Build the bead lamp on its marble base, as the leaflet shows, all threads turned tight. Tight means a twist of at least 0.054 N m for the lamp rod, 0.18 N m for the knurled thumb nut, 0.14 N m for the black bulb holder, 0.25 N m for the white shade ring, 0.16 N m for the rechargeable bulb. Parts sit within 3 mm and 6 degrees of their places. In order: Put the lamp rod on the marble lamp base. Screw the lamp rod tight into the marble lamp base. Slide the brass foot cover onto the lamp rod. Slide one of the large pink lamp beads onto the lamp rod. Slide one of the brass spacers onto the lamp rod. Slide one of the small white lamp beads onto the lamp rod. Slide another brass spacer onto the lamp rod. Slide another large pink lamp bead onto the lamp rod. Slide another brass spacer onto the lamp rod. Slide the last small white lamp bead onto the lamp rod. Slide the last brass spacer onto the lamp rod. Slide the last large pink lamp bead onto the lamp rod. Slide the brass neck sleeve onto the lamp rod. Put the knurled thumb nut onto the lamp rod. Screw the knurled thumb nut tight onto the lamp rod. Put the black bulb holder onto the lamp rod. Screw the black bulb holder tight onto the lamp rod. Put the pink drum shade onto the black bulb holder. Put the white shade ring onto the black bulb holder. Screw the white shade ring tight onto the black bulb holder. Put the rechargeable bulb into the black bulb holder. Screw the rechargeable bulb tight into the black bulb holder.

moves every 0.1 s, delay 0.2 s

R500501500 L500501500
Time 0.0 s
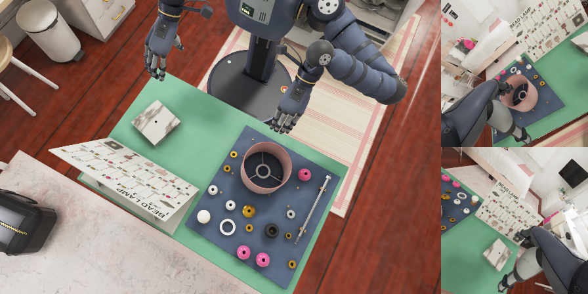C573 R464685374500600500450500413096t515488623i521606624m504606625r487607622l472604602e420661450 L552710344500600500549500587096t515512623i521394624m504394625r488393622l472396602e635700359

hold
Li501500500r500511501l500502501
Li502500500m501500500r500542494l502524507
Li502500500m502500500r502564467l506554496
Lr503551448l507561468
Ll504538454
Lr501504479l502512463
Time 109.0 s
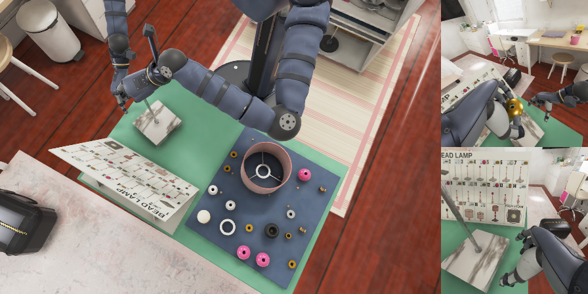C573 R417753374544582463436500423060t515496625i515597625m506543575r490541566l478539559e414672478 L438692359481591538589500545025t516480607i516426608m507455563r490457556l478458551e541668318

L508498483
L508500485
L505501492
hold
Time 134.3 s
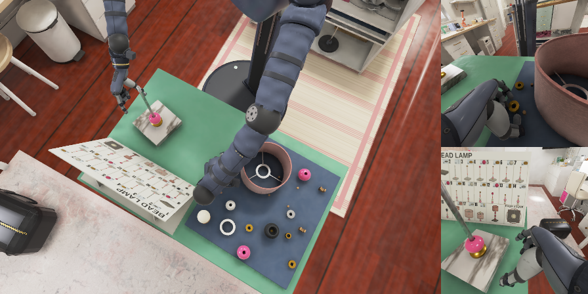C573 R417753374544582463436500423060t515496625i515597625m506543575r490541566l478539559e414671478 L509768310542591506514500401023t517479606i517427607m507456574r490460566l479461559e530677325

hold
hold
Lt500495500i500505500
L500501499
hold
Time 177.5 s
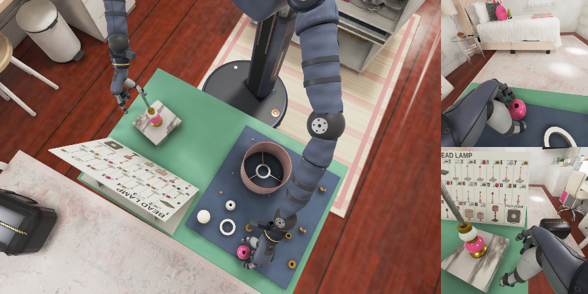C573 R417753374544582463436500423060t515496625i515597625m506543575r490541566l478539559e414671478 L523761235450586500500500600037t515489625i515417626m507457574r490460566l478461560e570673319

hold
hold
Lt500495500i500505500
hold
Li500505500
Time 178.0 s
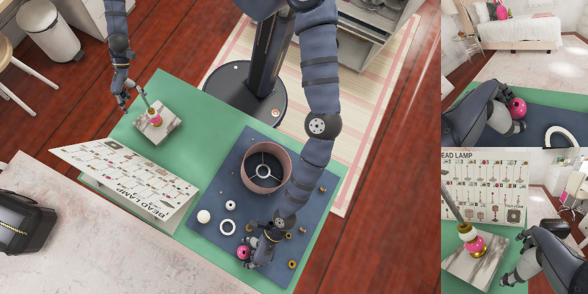C573 R417753374544582463436500423060t515496625i515597625m506543575r490541566l478539559e414671478 L523762235450587500499500600037t515489625i515417626m507457574r490460566l478461560e569674319

Lt500496500i500505500
Lt500496500i500505500
Lt500496500i500506500
Lt500495500i500501500
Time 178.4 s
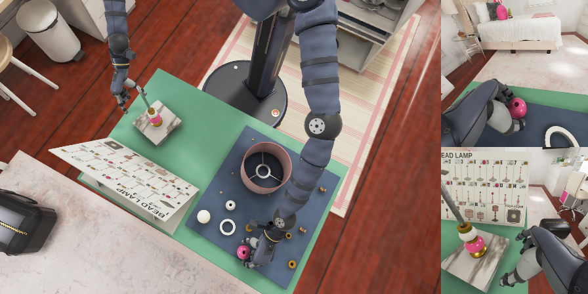C573 R417753374544582463436500423060t515496625i515597625m506543575r490541566l478539559e414671478 L523762235450587500499500600028t515484625i515424626m507457574r490460566l478461560e569674319

Lt500496499i500505499r500500499l500500499
Lt500491498i501510498m500500497r500500497l500500497
L500499500t501488497i502515497l501500497
L499489500i502513498m500500497r500500497
L498476502t501486498i501514497m500500497r500500497l501499497
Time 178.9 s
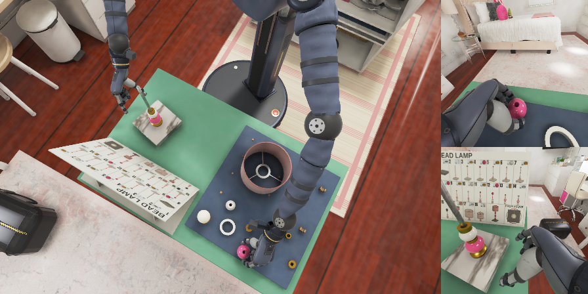C573 R417753374544582463436500423060t515496625i515597625m506543575r490541566l478539559e414671478 L523762235450587500499500600025t515482624i515426625m507457574r490460565l478461559e569674319

L493468512m500500497r500500497
L485466526500501500500m500500497r500500497
L479469540m500500497r500500497l500500498e528459499
L474472548
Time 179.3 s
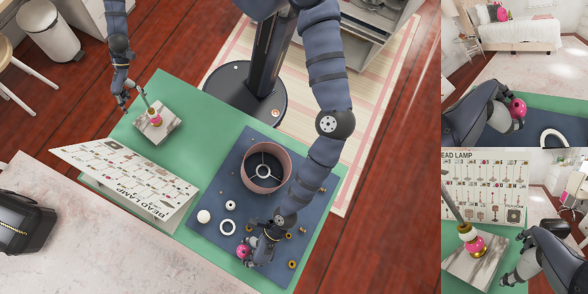C573 R417753374544582463436500423060t515496625i515597625m506543575r490541566l478539559e414671478 L521753237450587499499500600025t515482624i515427625m507456569r490460561l479460555e575662316

L471473553m500500497r500499497l500500498
L469472552
L469472550500502500500m500500497l500499498
L468471550m500499498r499499499
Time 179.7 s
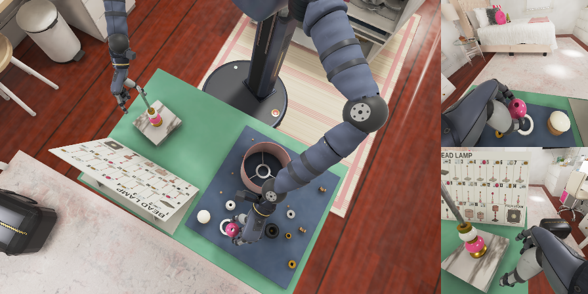C573 R417753374544582463436500423060t515496625i515597625m506543575r490541566l478539559e414671478 L511739256450587499500500600025t515482624i514427625m507456566r491460558l479460553e586649317

L469472550
L469472550501502501500e498492498
L469472550m500499499r500498499l500499500
L469471549
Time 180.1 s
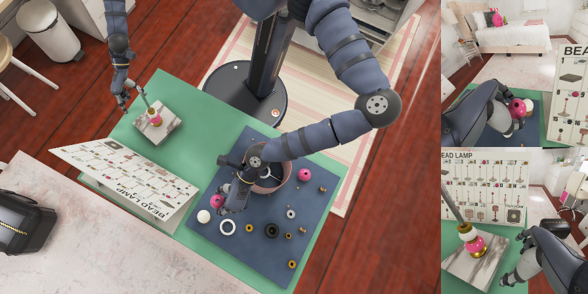C573 R417753374544582463436500423060t515496625i515597625m506543575r490541566l478539559e414671478 L499727277450587500501501600025t515482624i514427625m507456563r490459557l478459551e590646319

L469472549500501500500
L469472549
Re499498501 L469472550500501500500e467491491
L470472550e460489491
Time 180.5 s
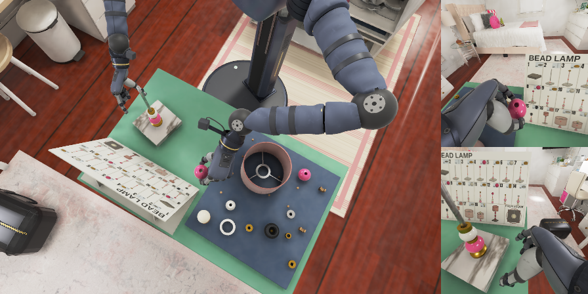C573 R417753374544582463436500423060t515496625i515597625m506543575r490541566l478539559e414671478 L486714299450587501502500600026t515482624i514427625m507455562r490457556l478458551e585644316

L470472550500501500500e456487492
L470472550e452486494
L470472550500501500500e446485498
L470472550e443484502
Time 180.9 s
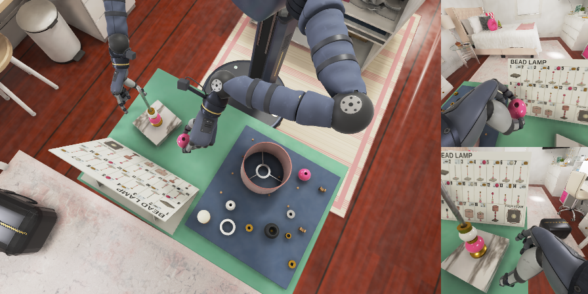C573 R417753374544582463436500423060t515496625i515597625m506543575r490541566l478539559e414671478 L473702320450587501503500600026t515482624i514427625m507455562r490457556l478458551e569640313

L470472549500501500500e442482507
L471473548e443481512
L473477542501501500500e450485515
L475484534e458488516
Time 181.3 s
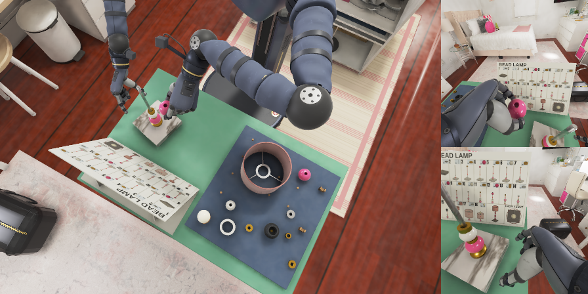C573 R417753374544582463436500423060t515496625i515597625m506543575r490541566l478539559e414671478 L461689341450586502504501600026t515482624i514427625m507455562r490457556l478458551e544634314

L477496520500501500500
L480505508
L488507501
hold
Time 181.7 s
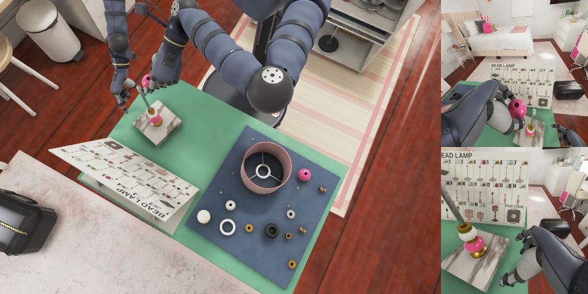C573 R417753375544582463436500423060t515496625i515597625m506543575r490541566l478539559e414671478 L450682356450587502505500600026t515482624i514427625m507455562r490457556l478458551e525629320

hold
hold
hold
hold
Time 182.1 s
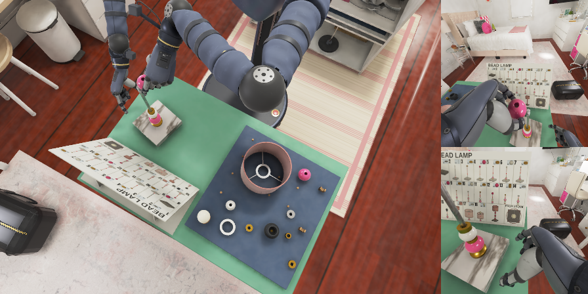C573 R417753374544582463436500423060t515496625i515597625m506543575r490541566l478539559e414671478 L447684356450587503506500600026t515482624i514427625m507455562r490457556l478458551e523630321

L490502501
L482502502
L481504502t500486498
L485506502
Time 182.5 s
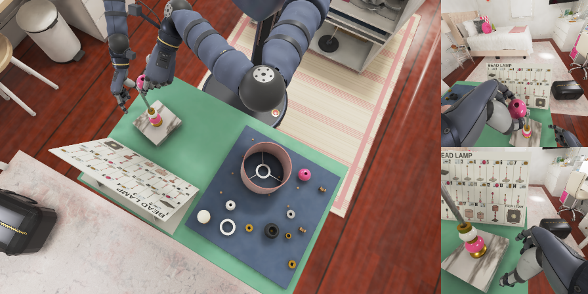C573 R417753374544582463436500423060t515496625i515597625m506543575r490541566l478539559e414671478 L444684356450586503506500600026t515482624i514427625m507455562r490457556l478458551e520631322

L492509501
L498511500
L501516500e498503501
L501522500
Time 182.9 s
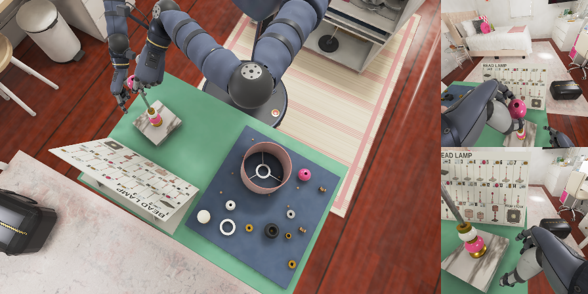C573 R417753374544582463436500423060t515496625i515597625m506543575r490541566l478539559e414671478 L438686357450587503506500600026t514482624i514427625m507455562r490457556l478458551e517632324

L500532500
L500543500
L500549500
L500551500e498534502
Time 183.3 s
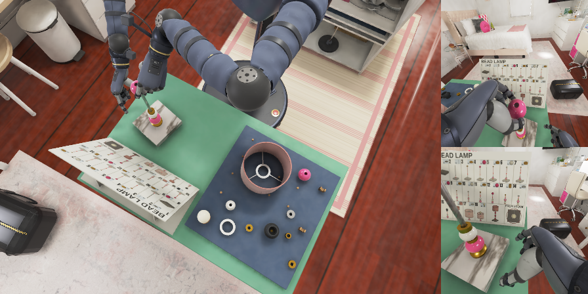C573 R417753374544582463436500423060t515496625i515597625m506543575r490541566l478539559e414671478 L439695357450587503506500600026t514482624i514427625m507455562r490457556l478458551e516637324

L500550500e502543503
L500547500e508548503
L501537500e509541504
L501527500e506526504
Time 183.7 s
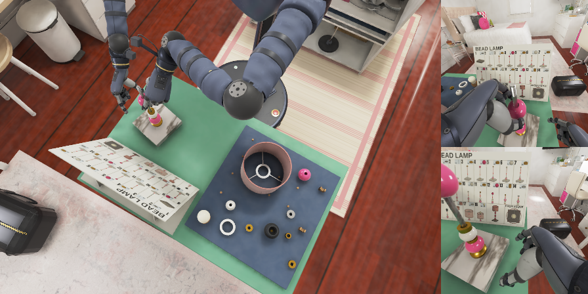C573 R417753374544582463436500423060t515496625i515597625m506543575r490541566l478539559e414671478 L439716357450587503506500600026t514482624i514427625m507455562r490457556l478458551e515653325

L500518500e504516503
L500512500e503510502
L500507500e502505501
hold
